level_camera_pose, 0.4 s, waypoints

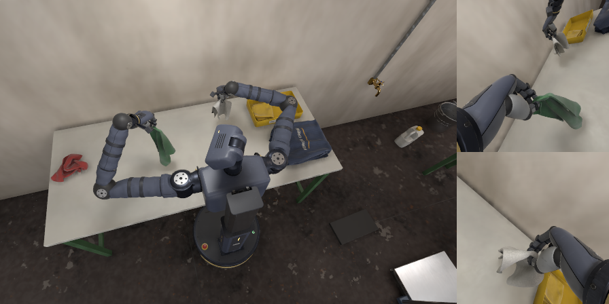R 6 1091 989, 0 100 0, -39 0 92, 3, tips 13 39 123, 21 56 125, 5 59 125, -13 53 121, -28 56 109. L -333 970 689, 3 100 9, -36 9 -93, 0, tips 19 -42 122, 21 -59 126, 4 -55 124, -13 -52 122, -27 -55 109. Base. Camera 2170, 4 87 50, 100 -5 0
R502773497500600500461500592003t500500500i500500500m500500500r500500500l500500500 L417743422503600509464509407000t500500500i500500500m500500500r500500500l500500500 B500500500

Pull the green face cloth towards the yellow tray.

R504772502500600500475500597000t504513495i499493498m500496498 L421744421504600508455509411000t498490496i500511496m500502499
